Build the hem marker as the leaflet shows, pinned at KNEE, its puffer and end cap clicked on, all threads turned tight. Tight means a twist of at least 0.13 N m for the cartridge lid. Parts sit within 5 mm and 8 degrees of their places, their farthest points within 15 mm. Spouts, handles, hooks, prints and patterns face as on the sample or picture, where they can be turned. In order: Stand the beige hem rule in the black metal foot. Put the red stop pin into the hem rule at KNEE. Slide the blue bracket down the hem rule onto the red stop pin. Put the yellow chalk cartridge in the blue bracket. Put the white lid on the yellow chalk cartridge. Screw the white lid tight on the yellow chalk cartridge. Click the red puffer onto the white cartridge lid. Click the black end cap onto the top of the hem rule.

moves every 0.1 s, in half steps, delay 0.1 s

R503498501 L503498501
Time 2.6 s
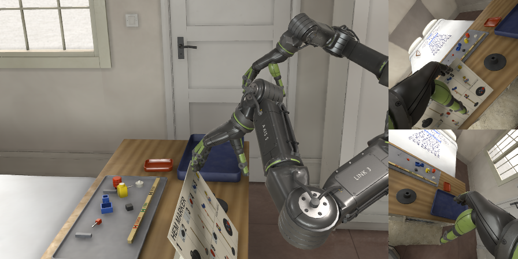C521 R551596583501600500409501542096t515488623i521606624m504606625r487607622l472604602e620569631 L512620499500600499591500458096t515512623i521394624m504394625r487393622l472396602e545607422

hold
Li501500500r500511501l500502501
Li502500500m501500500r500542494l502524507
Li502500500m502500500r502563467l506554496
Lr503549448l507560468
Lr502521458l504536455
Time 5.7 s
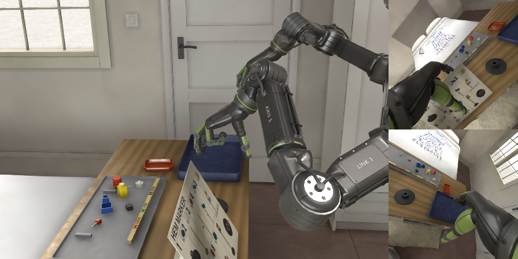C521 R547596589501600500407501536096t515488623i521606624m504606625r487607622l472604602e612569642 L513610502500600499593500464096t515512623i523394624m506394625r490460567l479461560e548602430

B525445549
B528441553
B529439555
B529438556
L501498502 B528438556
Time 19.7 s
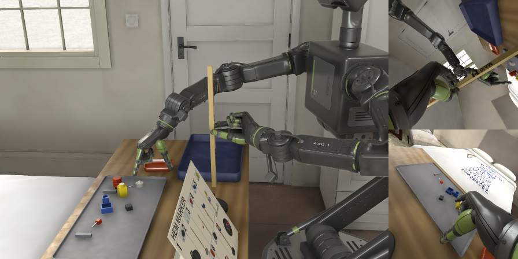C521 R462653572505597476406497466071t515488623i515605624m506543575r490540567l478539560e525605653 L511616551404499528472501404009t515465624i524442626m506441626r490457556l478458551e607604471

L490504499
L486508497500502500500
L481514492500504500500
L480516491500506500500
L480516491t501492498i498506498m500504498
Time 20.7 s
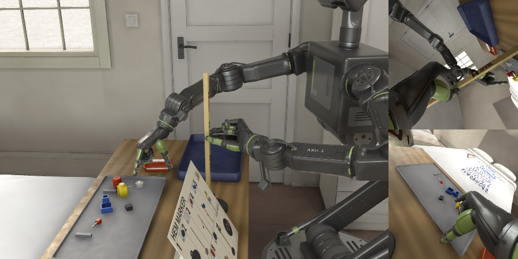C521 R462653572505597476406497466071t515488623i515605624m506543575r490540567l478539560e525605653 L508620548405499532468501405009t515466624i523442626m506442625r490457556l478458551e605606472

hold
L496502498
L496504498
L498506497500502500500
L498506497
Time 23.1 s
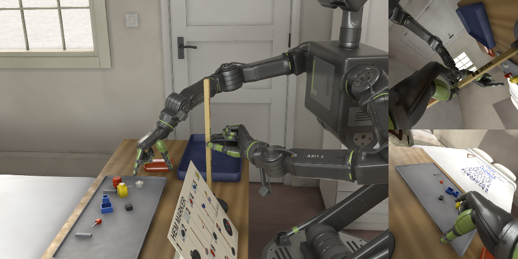C521 R462653572505597476406497466071t515488623i515605624m506543575r490540567l478539560e525605653 L508624548405499533467501405007t515464624i524443625m507442625r490458557l479459552e605607472

L497518507i496521490r500499499l500500499
L496522505t505461478
L495526503m495518490l500499499
L496528500
L495528499
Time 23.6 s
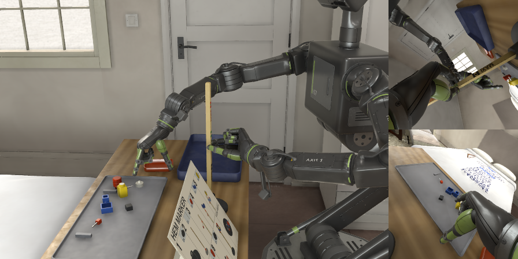C521 R462653572505597476406497466071t515488623i515605624m506543575r490540567l478539560e525605653 L509628549405499533467501405006t515464624i525443625m509442624r490457556l478458551e605609473

L495528499
L494528501
L496530500
L493536497t510461478i494521490
L493538497
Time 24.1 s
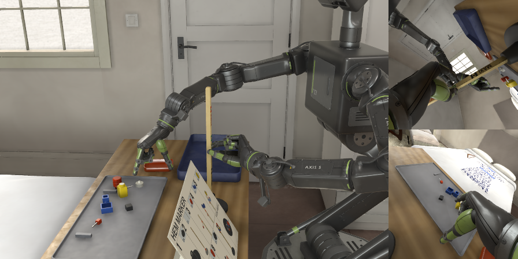C521 R462653572505597476406496466071t515488623i515605624m506543575r490540567l478539560e525605653 L509633550406498533467501406006t510464623i525443625m503442625r490457556l478458551e604612474

L493538497t512461479
hold
hold
hold
L496518498
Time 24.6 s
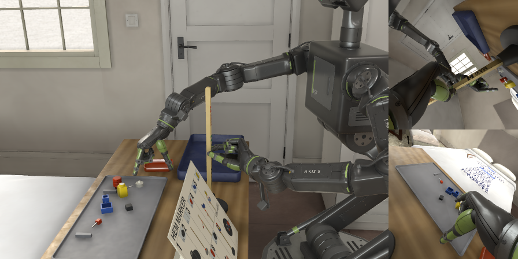C521 R462653572505597476406497466071t515488623i515605624m506543575r490540567l478539560e525605653 L509635550406497533467502406006t506463623i523443625m503442625r490457556l478458551e604614474

L495512499t511470487i497516493m502516492
L495508499t504489497i499506498m501505498
L496504500t500501500i500499500m500499500
L497502502t500503500i500497500m500497500
L497500502t500504500i500495500m499495500
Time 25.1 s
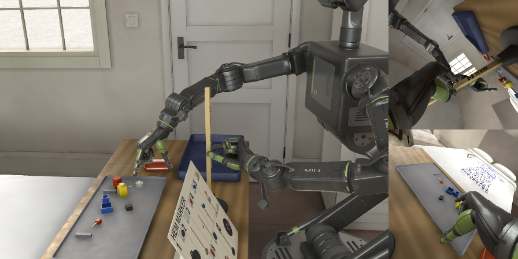C521 R462653572505597476406497466071t515488623i515605624m506543575r490540567l478539560e525605653 L509635550405499533467501405010t505466623i523441626m502440625r490457556l478458551e604613474

L497498502t505510500i500490500m500489500r500502504l500502504
L496498500t507508501i500492500m502493500r500501504l500501503
Lt507505501i500496500m503497500r500501504l501502505
Lt505501501m503501500r500500504l500500503
Lm502501500l500500503
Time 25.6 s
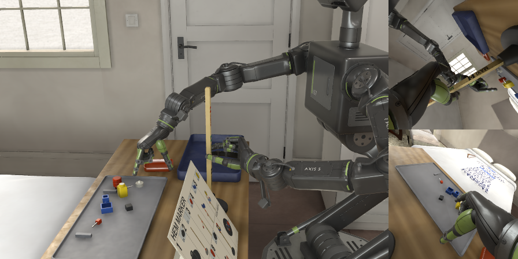C521 R462653572505597476406497466071t515488623i515605624m506543575r490540567l478539560e525605653 L509634550405499533467501405028t513475624i523432625m504432625r490458561l479460555e604613474

Ll500500502
Rt500505501i500491501 L498502501t501499500m501500500r500500502
R493504497502504499500t500512501i500484501 L506502499l500500501
R493504492502508499500t500514501i500485501 L518502494t500504500i500496500m500496500r500501501
R496504486504516500500t500513500i500487500 L534502487t500504500r500501501l501500501
R498504480506522499500t500512500i500487500 L545504482
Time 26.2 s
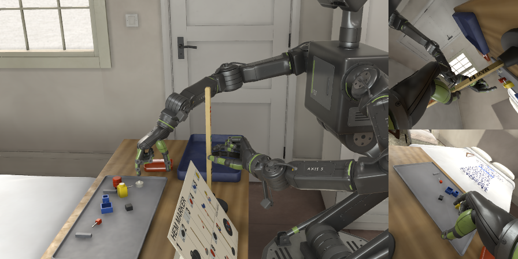C521 R462653572505597476405497469053t515499624i515590625m506543575r490540567l478539560e525605652 L511634549405499532468501405029t515475625i523431625m506431625r490458565l478460558e607612473

R497504476508528498500t500513500i500488500 L542502484r500501501
R496506474510532497500t500512500i500490500 L531502489l500501501
R495506475511530498500t500511500i500495500 L513502495
R494506478509526499500t500499500l500501499
R495506484506518499500t500503499i500493499m500500498r500500498l501501498 L494504501
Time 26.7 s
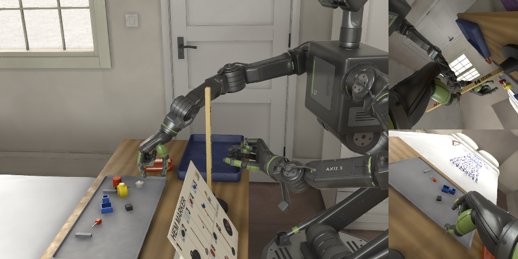C521 R463653566501598483400500494025t515518624i515573625m506543575r490540567l478539560e527602640 L522634545405499533467501405035t515478625i523428625m506428625r490460566l479461560e615605471

R496504489503510498500t500499500i500499500m500501500r500500499l501500500
R493504492502506499500t500506499i500496499m500500499r500500499l500500499
R492504495t500503500i500502500m500500501r500500501l500500501
Ri500498500r500501500
Rt500498501i500502501r500500501
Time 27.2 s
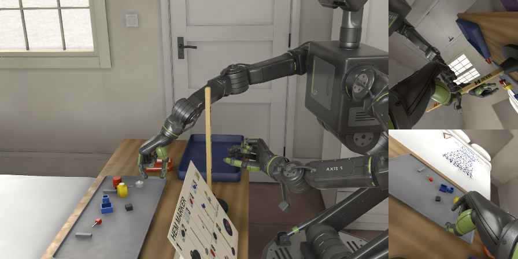C521 R463654564500599486400501504020t515521624i515570625m506543573r490540565l479539559e528602633 L522634545405499533467501405035t515478625i523428625m506428625r490460566l479461560e615606471

Rt500503500i500497500m500500499r500500499l500500499
Rt500501500i500501500m500501500r499500500l500499500
R492506498r499500500l500499500
R489508497m500500501r500500501l500500501
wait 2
R493504497
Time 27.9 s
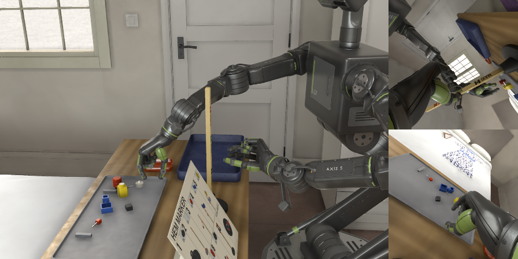C521 R463654564500599486400501504020t515522624i515571625m506543574r490540566l478539560e529602633 L522634545405499533467501405035t515478625i523428625m506428625r490460566l479461560e615606471

hold
R493504500
R491504505 B500501502
R492504514500502500500 B501502505
R492504521 B502503507
R491504528500504500500 B502504510
R490504538499506498500 B502505512
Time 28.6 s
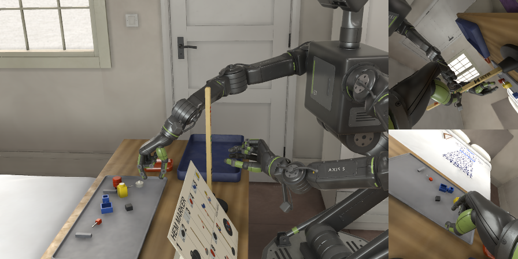C521 R463654565500599486400500504020t515522624i515571625m506543574r490540566l478539560e527602635 L522634543405499531469501405035t515478625i523428625m506428625r490460566l479461560e617606470

R492502545501506497500 B503506515
R491502552502506499500 B503507516
R493502558500508500500 B504508518
R492502565500508500500 B504509519
R492500568500508500500 B504509521
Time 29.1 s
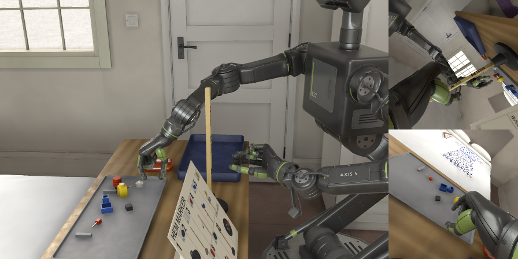C521 R463655565500599486400501504020t515522624i515571625m506543574r490540566l478539560e521601639 L525635534403499526474501403035t515478625i523428625m506428625r490460566l479461560e624605467

R492500572499510498500 B504509522
R492500577499510498500 B504509523
R492502577500508500500 B504510524
R494502576500508500500 B504510524
R495500573500510500500 B503510524
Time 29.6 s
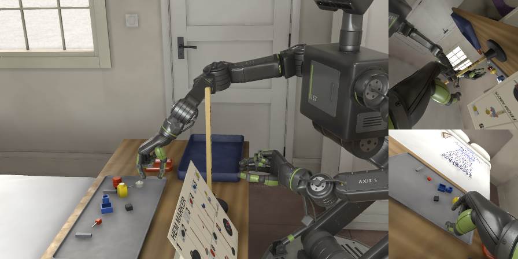C521 R462655566500599486400501505020t515522624i515571625m506543574r490540566l478539560e514600644 L529634521402499518482501402035t515478625i523428625m506428625r490460566l479461560e634605462

R494502571499510498500 B502510523
R493502570499508498500 B503510523
R493504562502508499500 L497502502 B503509521
R492506556502508499500 B503508519
R492504553500506500500 B503507517
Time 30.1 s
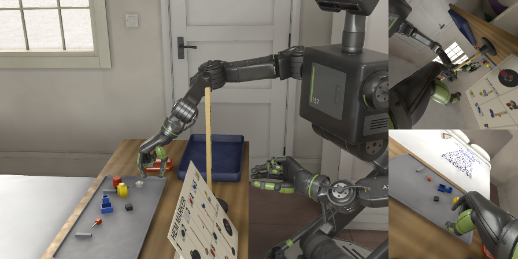C521 R463654566500599486400501504020t515522624i515571625m506543574r490540566l478539560e510599646 L535634510401499510490501401035t515478625i523428625m506428625r490460566l479461560e645605458

R494502548499506498500 L497502502 B503506515
R493504539499506498500 B502506513
R493504532 B502505511
R495504524500502500500 B501503508
R496504516 B501502505
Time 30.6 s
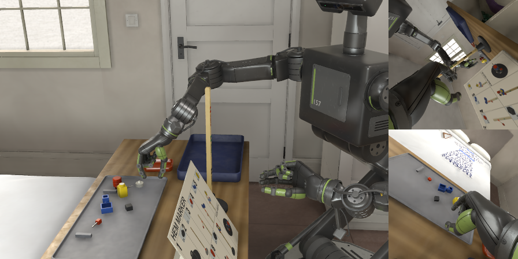C521 R463654566500599486400501504020t515522624i515571625m506543574r490540566l478539560e508599646 L540634501400499504496501400035t515478625i523428625m506428625r490460566l479461560e652605456

R496504509
R499502498 B500501501
R500502500502500499500 B501501503
R500502512502502499500 B502502506
R495504524500504500500 B502503508
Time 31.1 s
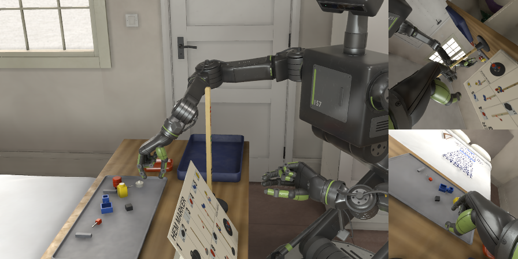C521 R463654565500599486400501504020t515522624i515571625m506543574r490540566l478539560e508599645 L541634499400499503497501400035t515478625i523428625m506428625r490460566l479461560e653605456

R495504531500504500500 B503504510
R498502539500504500500 B504504513
R497504546500506500500 B504505516
R497506553499508498500 B505506517
R499504557499508498500 B505507519
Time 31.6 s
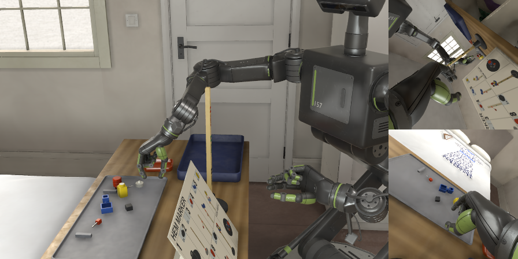C521 R463654565500599486400501504020t515522624i515571625m506543574r490540566l478539560e506598645 L544634494400499499501501400035t515478625i523428625m506428625r490460566l479461560e658605455

R498502559500508500500 B506507520
R497502565502508499500 B506508521
R497504569502508499500 B506508522
R497504569500508500500 B506508523
R499504568500510500500 B507508524
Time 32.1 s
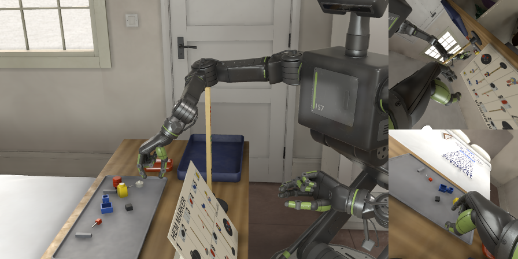C521 R463654565500599486400501504020t515522624i515571625m506543574r490540566l478539560e504597646 L550634483400499491509501400035t515478625i523428625m506428625r490460566l479461560e667605454

R497504569501510497500 B507508524
R496504568501508497500 B507508523
R498502567500508500500 B506508522
R500502566500508500500 B506508522
R497502562500508500500 B506508521
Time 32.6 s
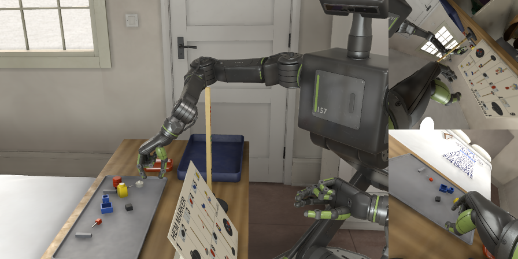C521 R463654564500599486400501504020t515522624i515571625m506543574r490540566l478539560e504596645 L558634472402499482518501402035t515478625i523428625m506428625r490460566l479461560e677605453

R496504556500508500500 B505507519
R496504551502508499500 B505506517
R497502546502506499500 B504505516
R496504540500504500500 B504505514
R496504533500504500500 B503504512
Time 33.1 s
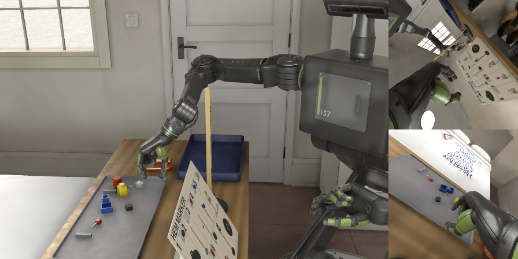C521 R463654564500599486400501504020t515522624i515571625m506543574r490540566l478539560e504594643 L565634464403499475525501403035t515478625i523428625m506428625r490460566l479461560e685605453

R497502525 B503503509
R497504518499502498500 B502502506
R497504511499502498500 B501502503
R498504504
hold
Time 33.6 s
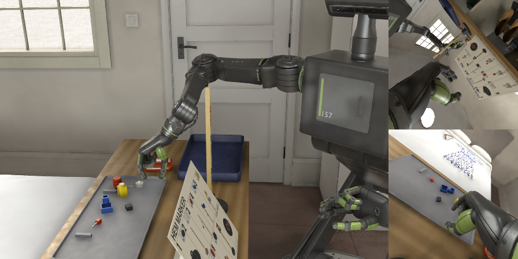C521 R463654564501599486400501503020t515522624i515571625m506543574r490540566l478539560e505593643 L568634460404499472528501404035t515478625i523428625m506428625r490460566l479461560e688605453

hold
R487506494502504499500 L495502499
R475510482502508499500
R459516466504512500500 L495502499
R446520456506518499500
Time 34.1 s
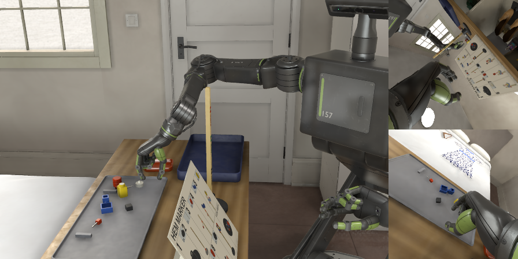C521 R461655562500599486400501506020t515522624i515571625m506543574r490540566l478539560e503593640 L569634460404499472528501404035t515478625i523428625m506428625r490460566l479461560e689605453

R431524443508524498500
R423528437509526499500
R418530433509528499500
R418530433509528499500
R424530438509526499500
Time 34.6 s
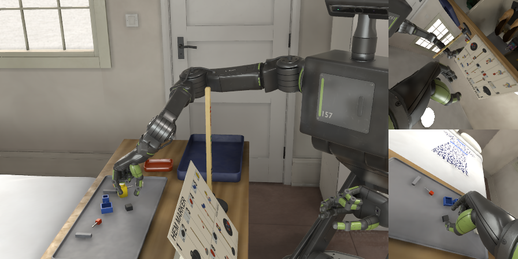C521 R443660547500600493404502527020t515522624i515571625m506543574r490540566l478539560e494599614 L568634460404499472528501404035t515478625i523428625m506428625r490460566l479461560e689605453

R432532445509524499500
R445534458507518500500
R461534470504512502500
R475530485
R487522494501502502500
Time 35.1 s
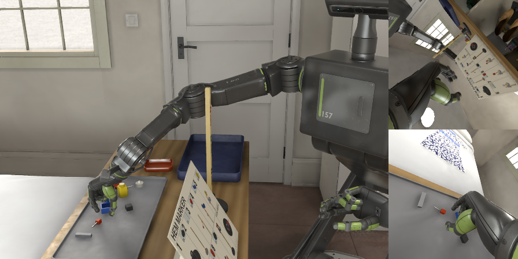C521 R428668535501600500411501545020t515522624i515571625m506543574r490540566l478539560e495605583 L568634460404499472528501404035t515478625i523428625m506428625r490460566l479461560e689604453

R492512498
hold
hold
R493506497
R489508497500498500500
R485508495500496500500
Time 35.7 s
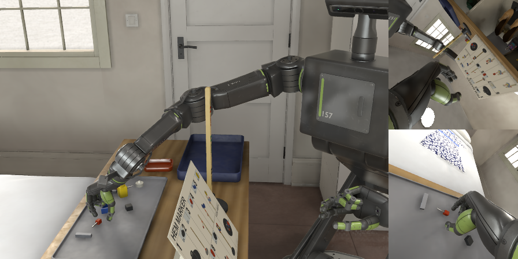C521 R427670534500600500411500546020t515522624i515571625m506543574r490540566l478539560e496607580 L569634460404499472528501404035t515478625i523428625m506428625r490460566l479461560e689604453

R484508496500494500500
R484510496
R484512496499496498500
R486514492499496498500
R490514494
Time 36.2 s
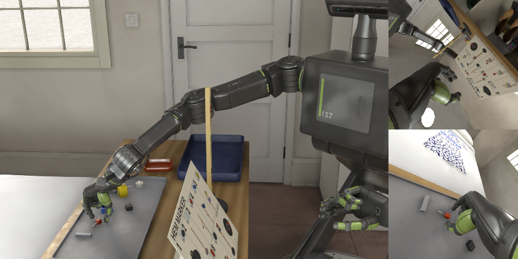C521 R425671533500600500409500542020t515522624i515571625m506543574r490540566l478539560e496607578 L568634460404499472528501404035t515478625i523428625m506428625r490460566l479461560e689604453

R491516496
R495504499
R495504499
hold
hold
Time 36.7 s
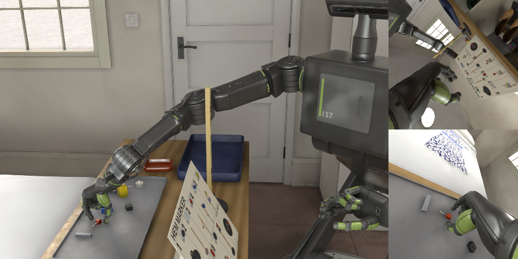C521 R424672533500600499409500541021t515522624i515571625m506543574r490540566l478539560e497608578 L568634460404499472528501404035t515478625i523428625m506428625r490460566l479461560e689605453

hold
hold
R495504491502498499500t500505500i500496500
R497502488502496499500
R498502485i500496500
R496506489500498500500t500504500i500496500
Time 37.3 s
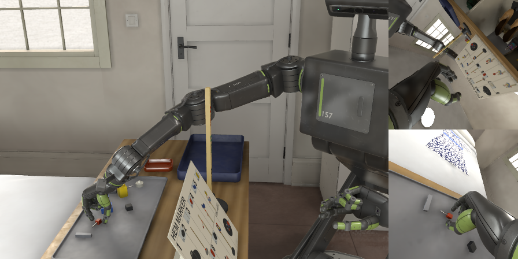C521 R425671532500600500408500540015t515526624i516568625m506543574r490540566l478539560e497607577 L568634460404499472528501404035t515478625i523428625m506428625r490460566l479461560e689605453

Ri500496500
R493508497t500503500i500496500
R493508497t500504500i500496500
Ri500496500
Rt500504500i500495500
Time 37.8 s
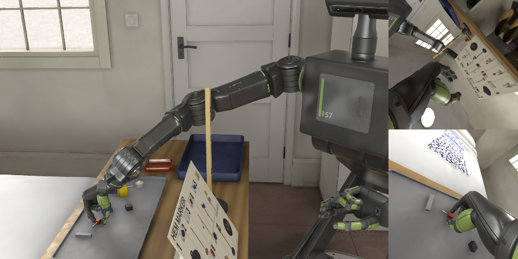C521 R425672531500600500408500539007t515531624i516562625m506543574r490540566l478539560e497608576 L569634460404499472528501404035t515478625i523428625m506428625r490460566l479461560e689604453

Rt500504500i500495500
R493506497t500504500i501495500
Rt500502500i500498500
Rt500504498i501496498m500500499r500500499l501500499
R493506500t500508497i501491497m500500497r500500497l501500497
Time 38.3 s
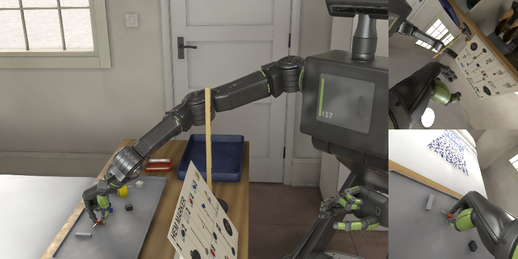C521 R425672531500600500408500539003t515533625i516558626m506543574r490540566l478539560e497608576 L569634460404499472528501404035t515478625i523428625m506428625r490460566l479461560e689605453

Rt501512496i502489496
R493504497m500500497r500500497l501500497
Rm500500497r500500497l501500497
Rm500500497r500500497
Rm500500497r500500497l500500498 L495500499
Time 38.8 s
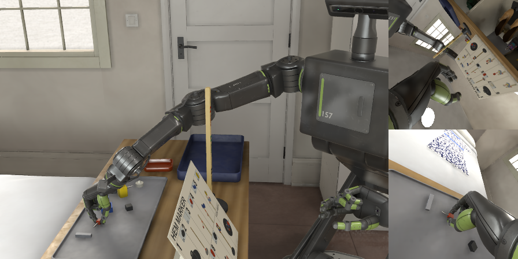C521 R425672531500600500408500539001t515534624i517557625m506544570r490540562l479539555e497608577 L568634460404499472528501404035t515478625i523428625m506428625r490460566l479461560e689605453

R493498497m500500497r500500497l500500498 L495496499
R493488497e493476516 L496486500e511470503
R492476498m500500497r500501498l500501498e495462515 L496474500e510456506
R491466496e496452512 L496462500e510446506
R493460497e493448516 L495456499e512442504
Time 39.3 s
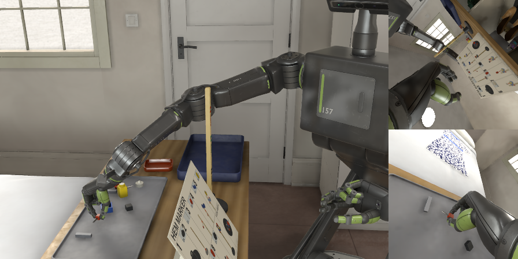C521 R425667531500600500408500539001t515534624i517557625m506544565r490540558l479540552e497604577 L568629460404499472528501404035t515478625i523428625m506428625r490460566l479461560e689601453

R493456497t502511497m500501498r499501499l500501499e492448519 L495454499e512440504
R492458498e492448519 L496456500e512442504
R493468497e495454515 L496466500e512448504
R493470497r500501499l500501499e495454515 L495468499e509448504
R493470497e495456515 L495468499e509448504
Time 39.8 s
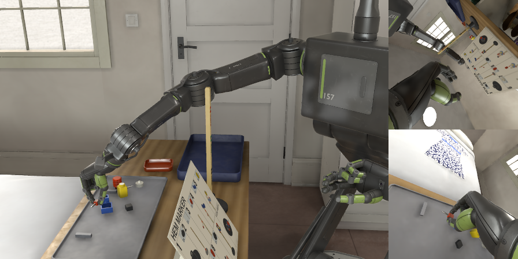C521 R425655531500600500408500539002t516534624i517557625m506545563r490541557l478541551e496593577 L569617460404499472528501404035t515478625i523428625m506428625r490460566l479461560e689590453

R492468495e495456515 L495466499e512448504
R492468498e495456515 L496466500e512450504
R492468498e495456515 L496466500e512448504
R493470497e495454515 L495466499e510448506
R493468497e495454515 L495464499e510446506
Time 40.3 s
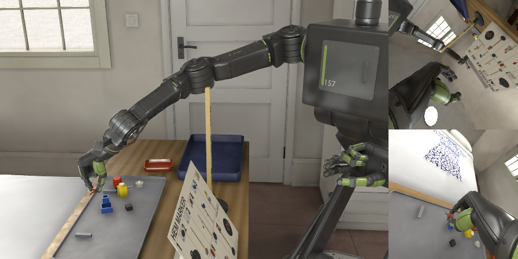C521 R425645531500600500408500539002t516534624i517557625m506545563r490542556l478542551e496583577 L569607460404499472528501404035t515478625i523428625m506428625r490460566l479461560e689580453

R492466495e495452515 L495462499e512444504
R491468496e495454515 L496466500e512446504
R493472497e495458515 L496470500e512450504
R493468497e495456515 L493466500e510448506
R492466498e495452515 L493464500e510444506
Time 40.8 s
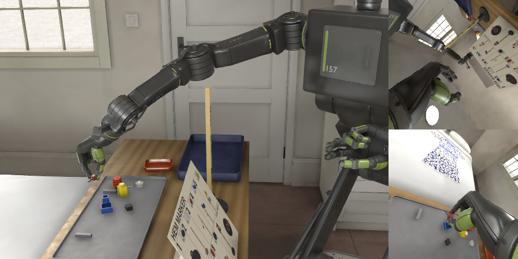C521 R425635531500600500408500539002t516534624i517557625m506545563r490542556l478542551e496573577 L569597460404499472528501404035t515478625i523428625m506428625r490460566l479461560e689570453

R491466496e494450513 L495464499e512442504
R492470495e495456515 L495466499e512446504
R492474495e497460514 L496472500e512450504
R493484497e497466511 L496482500e510458506
Re497480511
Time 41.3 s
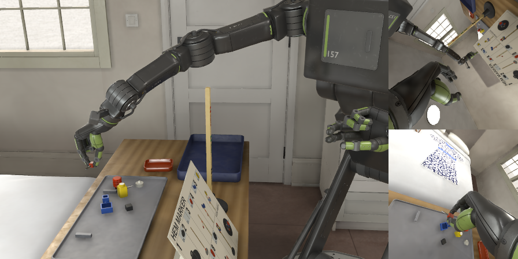C521 R425626531499600500408499539002t516534624i517557625m507545563r490542556l478542551e497563577 L569588460404499472528501404035t515478625i523428625m506428625r490460566l479461560e689560453

hold
hold
hold
hold
R501496497 L485500506502500496500t500504500i500496500m500496500
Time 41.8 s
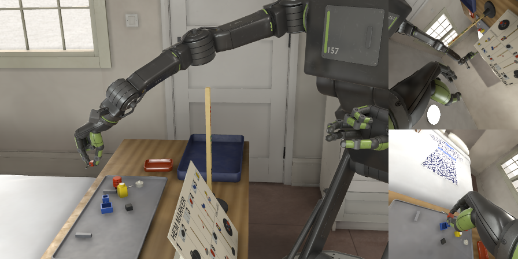C521 R425625531500600500408500539002t516534624i517557625m506545563r490542556l478542551e497561576 L569588460404499472528501404035t515478625i523428625m506428625r490460566l479461560e688559453

R512488497499502498500 L474502515508500493500
R528474500497506499500 L460504526512500488500
R545462501498508501500 L447506536516498484500
R558450500498508501500 L434506546522498478500
R567442499497508499500 L425506554526498473500
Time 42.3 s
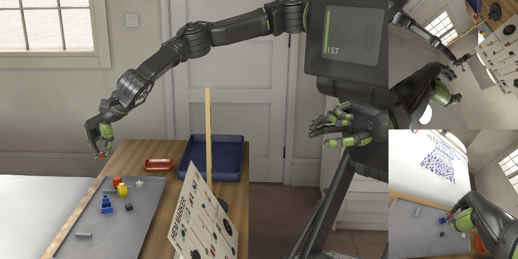C521 R434618532499600499410499543002t516534624i517557625m506545563r490542556l478542551e494558585 L560589467405511472529508405043t515482624i523424625m506424625r490460566l479461560e683563451

R572438499496510498500 L422506556528498472500
R573438498496510498500 L422506556526498473500
R573438498497510499500t503511497r500501499 L421506554527498475500
R574438500497510499500 L421506554527498475500
R574436500496510498500e496460505 L422506556526498473500
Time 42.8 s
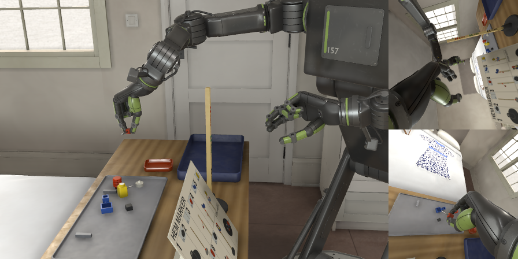C521 R455601532498600497414500550002t516534624i517557625m506545563r490542556l478542551e492551595 L539591482411540476535523409043t515482624i523424625m506424625r490460566l479461560e658562442

R574436500498510497500e496438500 L420506557526498473500
R574438500499510498500e499428491 L422506553526498473500e413486503
R578438498499510498500e502424485 L426506551527498475500e421486508
R577442496497512499500e507420480 L434506546527498475500
R577450496497516499500e511422468 L447506541527496475500
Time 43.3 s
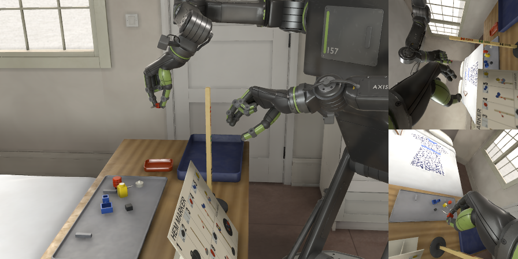C521 R476584532497600494419501558002t517534624i517557625m506545563r490543555l478542550e491537597 L520593498425565488544535417043t515482624i523424625m506424625r490460566l479461560e628557441

R577462496499522498500e515428459 L463504531527496475500
R580474494500526500500e519432447 L475506524529498474500
R579486492500530500500e524438439 L485506518528498476500
R578492491500534500500e528440434 L490506518528498476500
R575498493500536500500t500511496e533442431 L490506518528498476500
